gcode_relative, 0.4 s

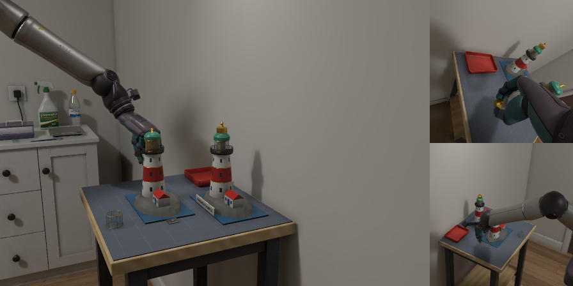R 617 164 74, -1 0 -100, 77 -64 0, 18, tips 15 30 124, 23 62 125, 6 63 126, -10 43 56, -22 41 51. Base. Camera 469 -854 346, 31 92 -22, 95 -32 1

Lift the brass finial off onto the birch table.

G91 G1 X0.0 Y4.7 Z-38.7 A0.1 B-0.4 C1.1 S2.4
M100 (thumb) 0.5 -1.6 0.6
M100 (middle) 0.0 1.3 -0.1
